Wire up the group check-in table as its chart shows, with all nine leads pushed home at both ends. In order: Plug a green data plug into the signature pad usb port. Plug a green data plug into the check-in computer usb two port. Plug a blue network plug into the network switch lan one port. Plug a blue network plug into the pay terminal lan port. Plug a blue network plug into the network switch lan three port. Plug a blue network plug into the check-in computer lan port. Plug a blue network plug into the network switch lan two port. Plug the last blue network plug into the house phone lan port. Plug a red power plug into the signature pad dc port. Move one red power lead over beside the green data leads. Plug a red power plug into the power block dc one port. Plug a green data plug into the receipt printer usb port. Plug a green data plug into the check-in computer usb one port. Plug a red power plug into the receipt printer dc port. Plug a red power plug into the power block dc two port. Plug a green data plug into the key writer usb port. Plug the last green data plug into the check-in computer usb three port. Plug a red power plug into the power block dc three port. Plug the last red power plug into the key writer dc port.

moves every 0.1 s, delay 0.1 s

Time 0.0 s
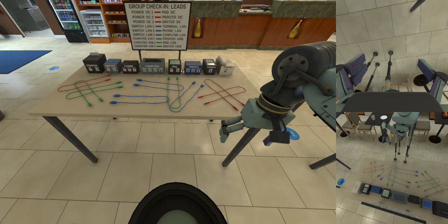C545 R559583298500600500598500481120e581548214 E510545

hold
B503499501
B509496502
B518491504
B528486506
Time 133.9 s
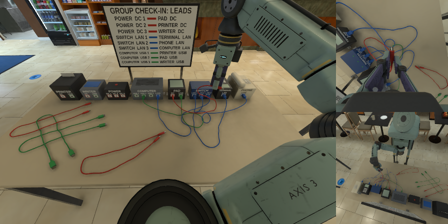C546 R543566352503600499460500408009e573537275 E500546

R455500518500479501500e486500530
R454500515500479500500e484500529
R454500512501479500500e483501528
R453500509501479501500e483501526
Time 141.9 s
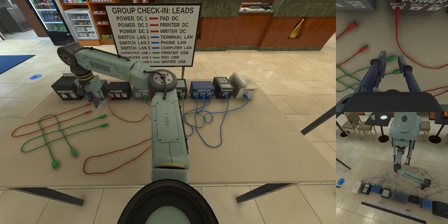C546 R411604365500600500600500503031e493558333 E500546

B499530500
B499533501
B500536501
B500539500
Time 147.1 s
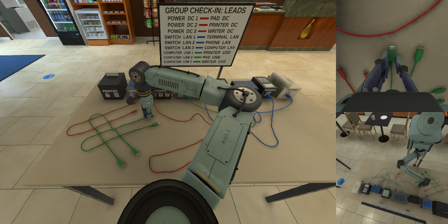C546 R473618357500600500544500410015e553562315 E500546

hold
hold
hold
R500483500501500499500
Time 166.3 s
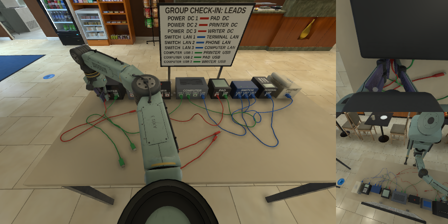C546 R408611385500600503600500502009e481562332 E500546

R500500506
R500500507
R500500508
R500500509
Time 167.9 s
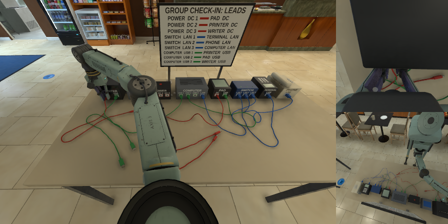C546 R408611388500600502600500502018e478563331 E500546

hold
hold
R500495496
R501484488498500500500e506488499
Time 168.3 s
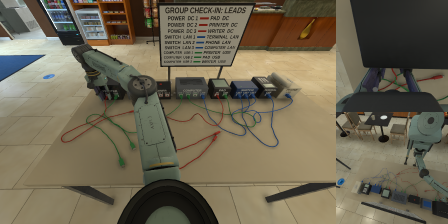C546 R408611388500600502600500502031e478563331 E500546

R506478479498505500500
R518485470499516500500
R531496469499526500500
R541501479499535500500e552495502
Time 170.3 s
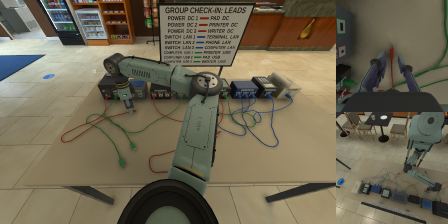C546 R447615367500600500530500405031e528558327 E500546

R500503500
hold
R500500500500500500469
R500500500
hold
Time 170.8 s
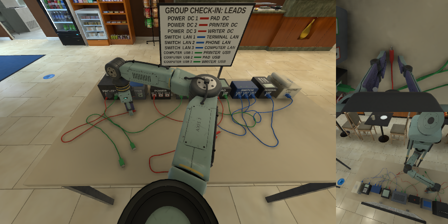C546 R447618367500600500530500405029e529560328 E500546

hold
hold
hold
hold
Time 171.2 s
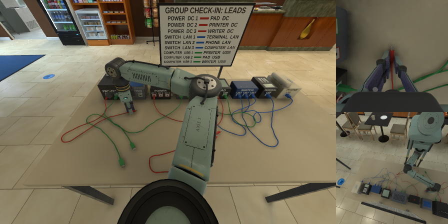C546 R447618367500600500530500405010e529560328 E500546

hold
hold
hold
R500484500500500499500e497487498
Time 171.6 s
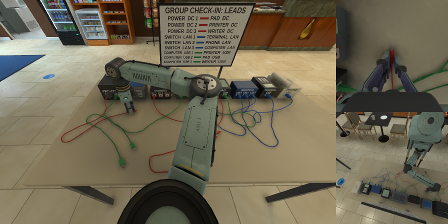C546 R447618367500600500530500405010e529560328 E500546

R503469500501497498500
R516465501501486498500
R531472502500473499500
R541484502500465500500e532499486
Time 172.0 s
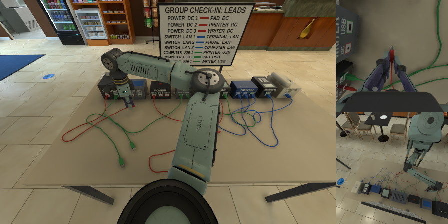C546 R450608367502600501540500408009e530554326 E500546

R545495502500461499500e536505484
R547500503499459499500e535510484
R546501503499459499500e533512483
R547502505500458499500e531513482
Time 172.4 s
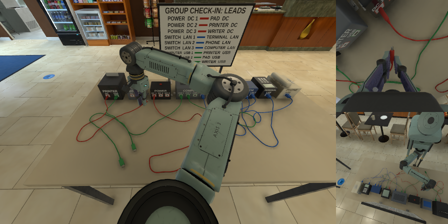C546 R469604367501600502583500444009e545556319 E500546

R544505510500462499500e524512485
R530513521499473499500
R516520531500485499500
R505517530500494499500
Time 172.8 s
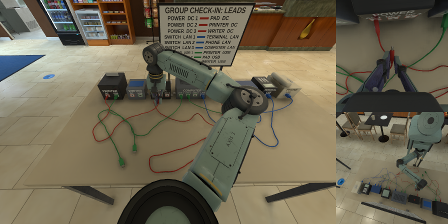C546 R487606373500600502600500495009e555562313 E500546

R501508524
R499502513501500500500
hold
R499500500501500500500
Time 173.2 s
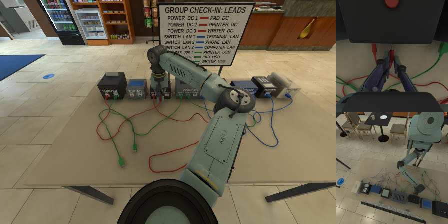C546 R489611382500600502600500501009e551565317 E500546

hold
R500500501
R500500502500499500500
R499500504
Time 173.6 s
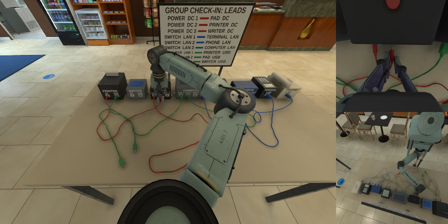C546 R489611383500600503600500501009e551565317 E500546

R499500505500499500500
R500500505
R500500505
R499500505
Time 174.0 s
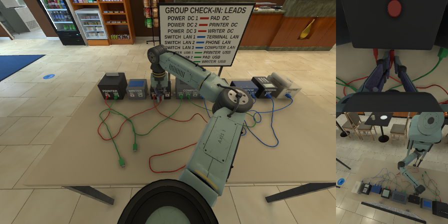C546 R489611385500600502600500502009e549565318 E500546

R500500505
R500500506e497495501
R500500507e497495501
R500500508e497500502
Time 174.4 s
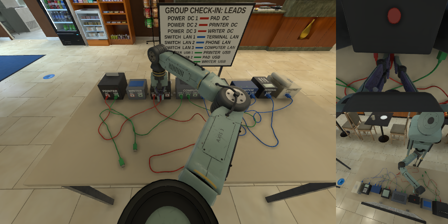C546 R489611387500600502600500503009e548564319 E500546

R500500508
R499500509
R499500507
hold
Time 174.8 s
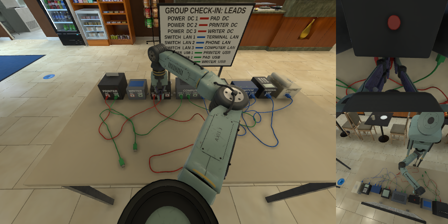C546 R489611388500600501600500503009e547565320 E500546

R500500503
R500500501
R500500500
hold
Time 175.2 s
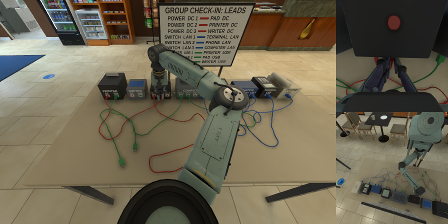C546 R489611388500600502600500502009e547565319 E500546

hold
R500500501500500500521
hold
hold
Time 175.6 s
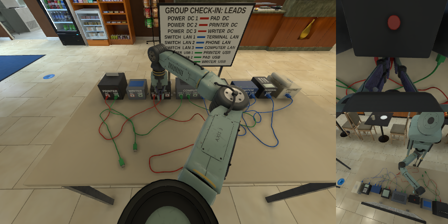C546 R489611388500600502600500502011e547565319 E500546

hold
hold
hold
R500495496
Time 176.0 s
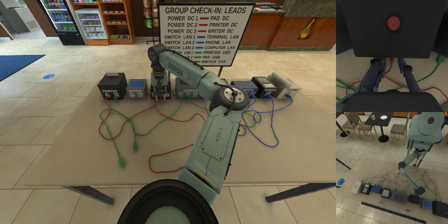C546 R489611388500600502600500502031e547565319 E500546

R500484487499500500500
R499478475498495500500
R496484463498483500500e515492488
R493494458499471500500e517485484
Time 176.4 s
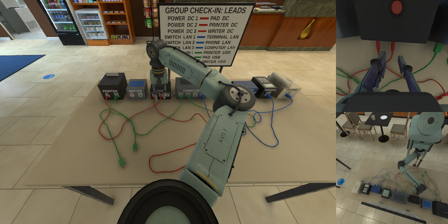C546 R488605380500600501600500509031e549563317 E500546

R491500464499463500500e513488487
R489501469499459500500e507499494
R488501473499457500500e504505498
R487502472499456500500e503505499
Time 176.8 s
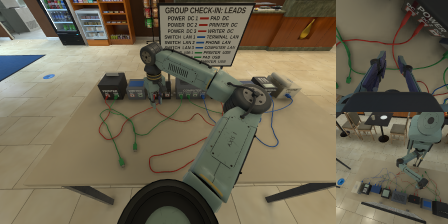C546 R484604365500600501579500561031e555559312 E500546

R488502472499457500500e504493495
R488501472500458500500e502493496
R488501472500457500500e501502499
R488501472499457500500e500509502
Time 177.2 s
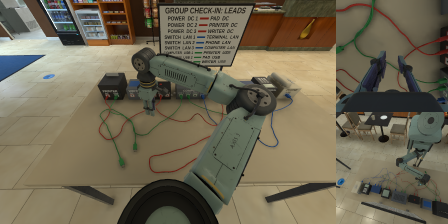C546 R478605352500600501525499597031e557558310 E500546

R488502472499457500500e499505502
R488501473500457500500e499494499
R488501473500457500500e498495500
R489501472499457499500e497504504
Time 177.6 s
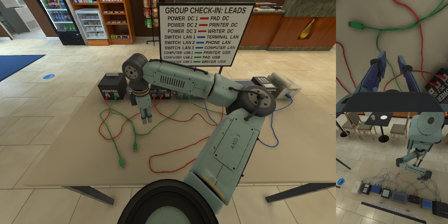C546 R473605340500600501460499592031e557559310 E500546

R488502472499457500500e494510507
R488501473499458500500e496497503
R488501472499457500500e495492502
R489501472500458500500e494501505
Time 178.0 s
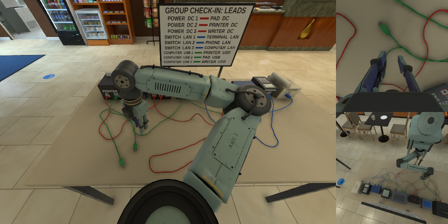C546 R467606328500600500412500548031e555560312 E500546

R489502476500462500500e492510509
R491501479499466500500e491510509
R493501484499475500500e493504506
R495500489500483500500e496496502
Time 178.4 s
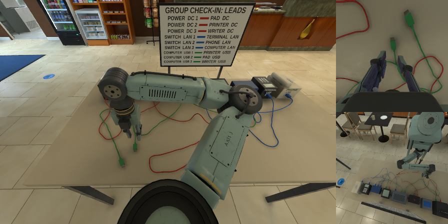C546 R463606317500600500400500492031e552562316 E500546

R498500495e498495500
R500500499e501498499
hold
hold
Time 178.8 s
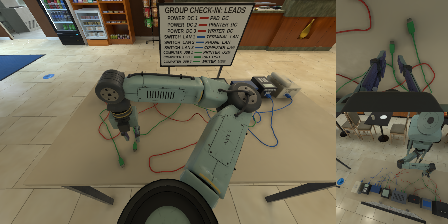C546 R462606316500600501401500485031e551560316 E500546

R499514498500499500500
R499528496
R499529496
R500521499
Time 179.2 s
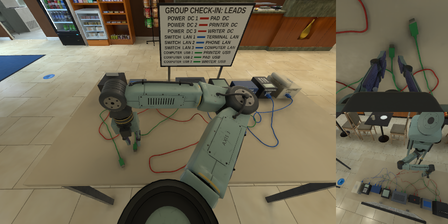C546 R462615314500600500401500484031e551565316 E500546

R500511499e503502499
R500503500e501498499
hold
R500500500500500500469
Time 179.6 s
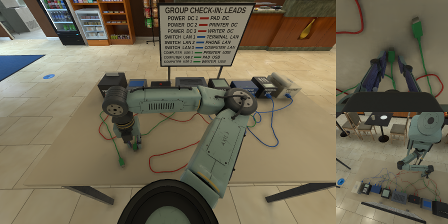C546 R462618314500600500401500484031e552566316 E500546

hold
hold
hold
hold
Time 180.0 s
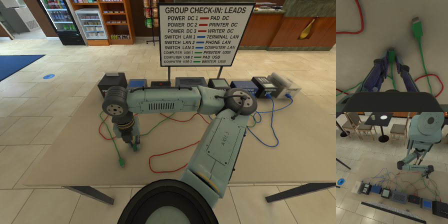C546 R462618314500600500401500484016e552566316 E500546

hold
hold
hold
hold
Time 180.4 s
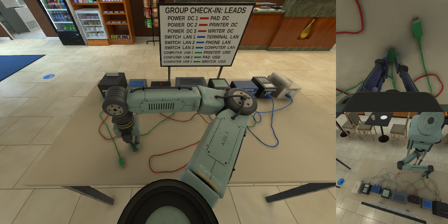C546 R462618314500600500401500484015e552566316 E500546

hold
R500483500498500500500
R500466501497502500500
R500457506498510499500e495475498
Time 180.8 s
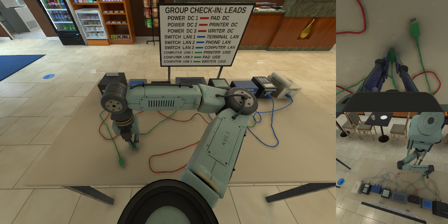C546 R462613314500600499401500485015e552565316 E500546

R499457512499520499500e496468495
R498469519499530500500e498472493
R498484524500538500500e499477493
R498493527500542500500e499481494
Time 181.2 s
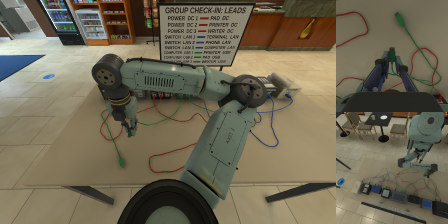C546 R461598321500600497402500520015e550553314 E500546

R497497527501543501500e498482494
R498499527501543501500e496484495
R498499527501543500500e495494501
R498500526501542500500e494502505
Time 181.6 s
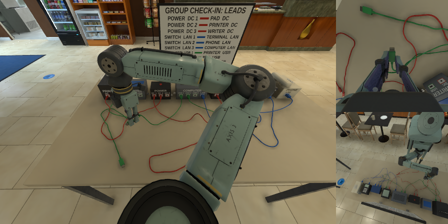C546 R461596333498600498435500576015e549545312 E500546

R498500527500543500500e493496503
R498500526500542500500e493501505
R498500526501542500500e492504507
R497502526501542500500e492497504
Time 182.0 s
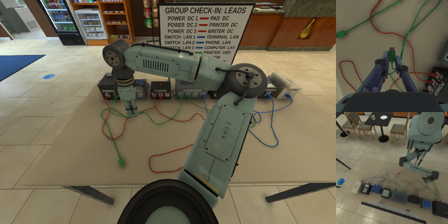C546 R460596345497600499495501600015e546545314 E500546

R497502526501542500500e492499505
R498504527501542500500e491506508
R498508527500542500500e490503507
R498511527500543500500e489497505
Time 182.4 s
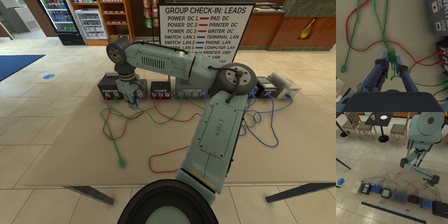C546 R459598357498600501556500583015e542546317 E500546

R498512526501542500500e489495504
R497512527501542500500e489508509
R498513528501541500500e489515511
R498517529501534500500
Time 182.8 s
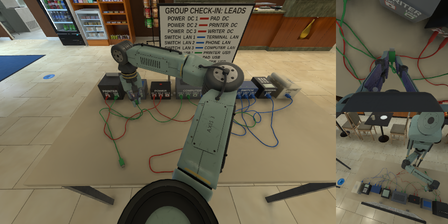C546 R458604369499600502595500532015e536547321 E500546

R498518529501525500500
R499515526501514500500
R500510522
R500504512
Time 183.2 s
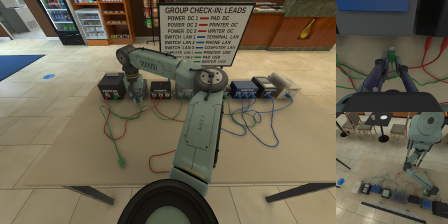C546 R457611382500600502600500501015e529553326 E500546

R500501503
hold
hold
hold
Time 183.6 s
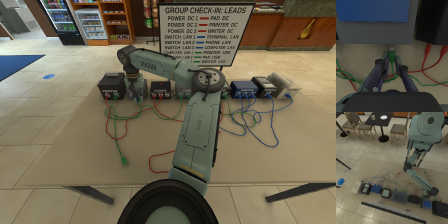C546 R457611383500600503600500501015e529554326 E500546

R500500501
R500500503500501500500
R500500505
R500500505
R500500505
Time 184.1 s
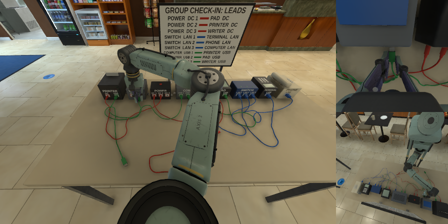C546 R458611384500600502600500500015e528554327 E500546

R500500505
R500500504e498497500
R500500504
R500499505
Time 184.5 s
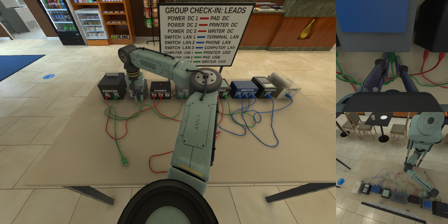C546 R458611386500600502600500500015e527554327 E500546

R500499506
R500499506
R500499507
R500499508
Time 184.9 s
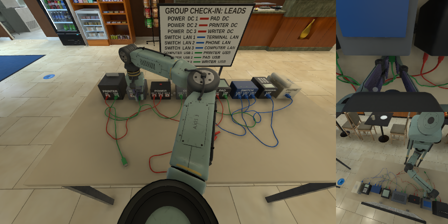C546 R458612388500600501600500500015e525555328 E500546

R500499509
R500499507
hold
R500500504502500501500
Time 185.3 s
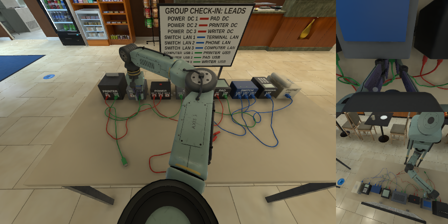C546 R457611389501600501600499500015e524555328 E500546

R500500502
R500500500
hold
hold
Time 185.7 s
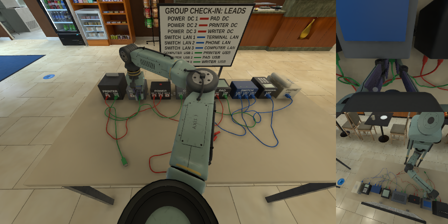C546 R457612388500600502600500500015e526555328 E500546

R500499501500500500515
hold
R500499500501500500500
hold
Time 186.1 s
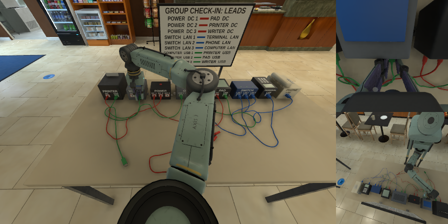C546 R458611389500600502600500500023e525555328 E500546

hold
hold
R500495495499500500500
R500483485498500500500
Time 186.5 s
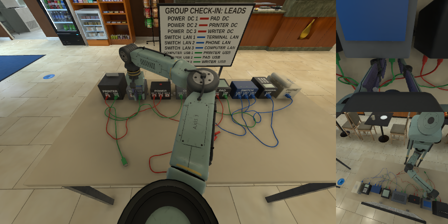C546 R457611388500600503600500500030e526554327 E500546

R501479472498493500500e511486492
R500487460499480500500e519488489
R499496456499469499500
R499500460499461499500
